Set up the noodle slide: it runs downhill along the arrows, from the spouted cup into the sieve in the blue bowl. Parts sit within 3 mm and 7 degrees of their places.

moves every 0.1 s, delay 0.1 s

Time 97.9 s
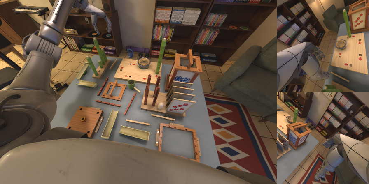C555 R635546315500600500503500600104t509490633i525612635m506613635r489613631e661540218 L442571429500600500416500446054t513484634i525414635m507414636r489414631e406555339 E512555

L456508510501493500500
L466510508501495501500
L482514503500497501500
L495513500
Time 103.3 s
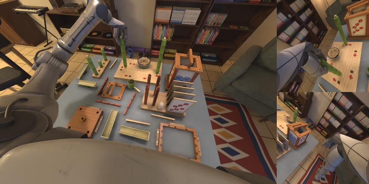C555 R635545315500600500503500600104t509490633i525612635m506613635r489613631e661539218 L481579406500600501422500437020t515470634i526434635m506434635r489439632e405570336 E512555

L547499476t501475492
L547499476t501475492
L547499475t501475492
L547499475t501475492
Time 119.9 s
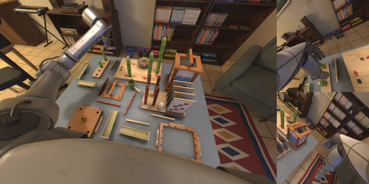C555 R635545315500600500503500600104t509490633i525612635m506613635r489613631e661539218 L443597430501600499515499401053t513484634i525415636m506414636r489414632e405578333 E512555

L463505531501485501500
L467508529502487501500e516488512
L476513520502490501500
L486516510501495501500
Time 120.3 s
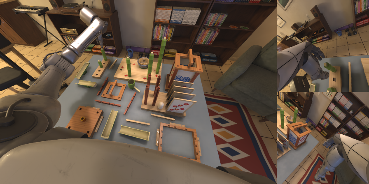C555 R635545315500600500503500600104t509490633i525612635m506613635r489613631e661539218 L428600443501600499536499407053t513484634i525415636m506414636r489414632e411573338 E512555

L495513503
hold
L500501498
hold
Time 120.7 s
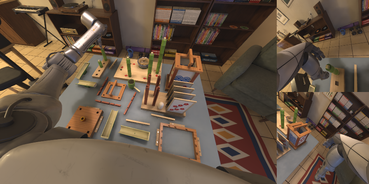C555 R635545315500600500503500600104t509490633i525612635m506613635r489613631e661539217 L424605446500600499540499408053t513484634i525415636m506414636r489414632e413574338 E512555

hold
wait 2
L500499499
L501499499
hold
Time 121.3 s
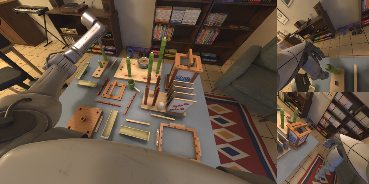C555 R635545315500600500503500600104t509490633i525612635m506613635r489613631e661539218 L424605446500600500540500408053t513484634i525415636m506414636r489414632e412574338 E512555

hold
L499501499t500497500i500501500m500501500r500501500
L499511498501499500500t501494500i500504500m500504500r500504500
L499522498t501493500i500505500m500505500r500505500
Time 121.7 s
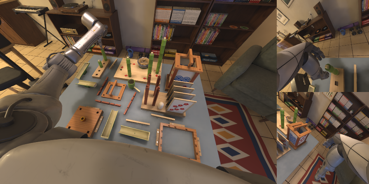C555 R635545315500600500503500600104t509490633i525612635m506613635r489613631e661539218 L424606446500600500540500408052t513483634i525415636m506415636r489414632e413574338 E512555

L499529498t501494500i500505500m500505500r500505500
L499529499t501495500i500506500m500505500r500506500
L499523499t501495500i500506500m500505500r500506500
L500514499t501495500i500506500m500505500r500506500
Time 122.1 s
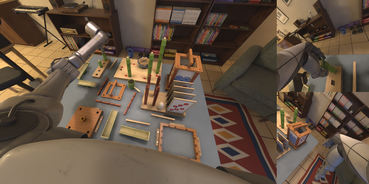C555 R635545315500600500503500600104t509490633i525612635m506613635r489613631e661539218 L424617446500600500541500409039t514476635i525421636m506421636r489420632e413580336 E512555

L499506498t501495500i500506500m500505500r500506500
Lt501495500i500506500m500505500r500506500
Lt501495500i500506500m500505500r500506500
Lt501495500i500506500m500506500r500506500
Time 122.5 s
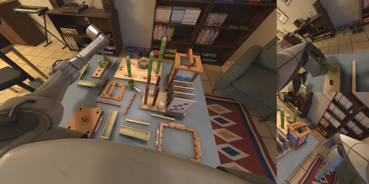C555 R635545315500600500503500600104t509490633i525612635m506613635r489613631e661539218 L424621446500600501541501409025t515470635i525429636m506428636r489429632e414582336 E512555

Lt500500499i500501500m500506500r500506500
Lm500506499r500506500
Lt501490498i499506498m500501499
Lt502480495i499511497m500502498
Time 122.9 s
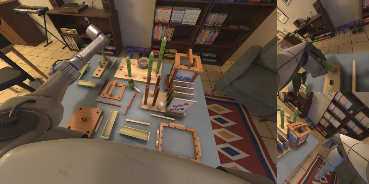C555 R635545315500600500503500600104t509490633i525612635m506613635r489613631e661539218 L424621446500600501541501409024t515472634i525431636m506433636r489436632e414582336 E512555

Lt503476494i499512497m500503498
Lt502479494i498513496m500505498
Lt502481495m500506498
Lt502481494i497515495
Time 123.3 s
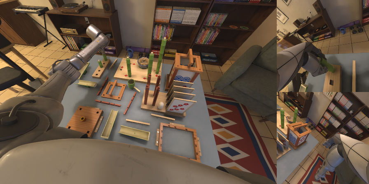C555 R635545315500600500503500600104t509490633i525612635m506613635r489613631e661539218 L424621446500600501541501409020t516467634i526430636m506431635r489437632e414582336 E512555

Lt502480494
Lt502480493
L500498499t502479493i498515495
L500492499t502478493i498516495
L499483499t502478493m500507498
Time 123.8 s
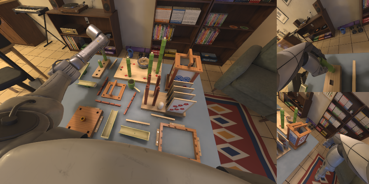C555 R635545315500600500503500600104t509490633i525612635m506613635r489613631e661539218 L424621446500600501541501409020t516467634i525431636m506431635r489437632e414582336 E512555

L499476499t502478492m500507497
L502472496t502477492i497517494
L514474487t502477492
L526480477t502476492e493502496
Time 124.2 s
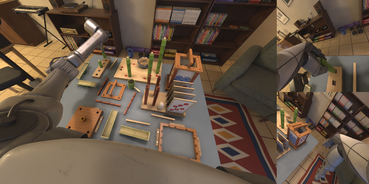C555 R635545315500600500503500600104t509490633i525612635m506613635r489613631e661539218 L425613446500600501541501409020t516467634i526431636m506432635r489437632e413578337 E512555

L534490469t502474491i498519494m500507497e494508494
L539496465t502474491e499513494
L541500464t502474491e503515495
L541501465t502474491
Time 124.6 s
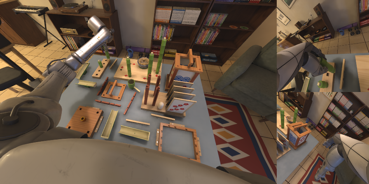C555 R635545315500600500503500600104t509490633i525612635m506613635r489613631e661539218 L439606434500600502541502409020t516467634i526431636m506432635r489438632e409582334 E512555

L540500465t502474491i496518493
L540501465t502474491
L537505467t502474491
L532511472t502474491
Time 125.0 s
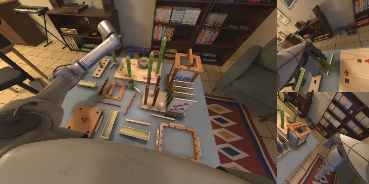C555 R635545315500600500503500600104t509490633i525612635m506613635r489613631e661539218 L457607419500600502541502409020t516467634i526431636m506432635r489438632e412589332 E512555

L519517483t502474491
L507519493t502474491
L500512498t502474491e500503498
Lt502474491
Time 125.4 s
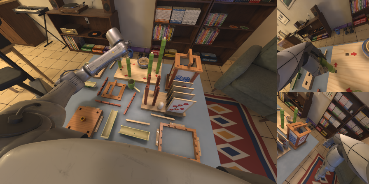C555 R635545315500600500503500600104t509490633i525612635m506613635r489613631e661539218 L465612412500600501541501409020t516467634i526431636m506432635r489438632e416595330 E512555

Lt502474491
Lt502474491
L499500499t502474491
L499502500501499500500t502474491
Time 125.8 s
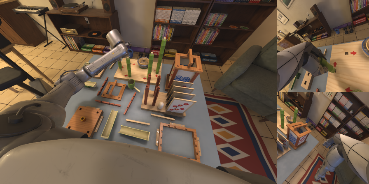C555 R635545315500600500503500600104t509490633i525612635m506613635r489613631e661539218 L466614412500600501541501409020t516467634i526431636m506432635r489438632e415595330 E512555

L499503500502499499500t502474491i497519493
L499504499t502474491
L499504499t502474491
L499505499t502474491
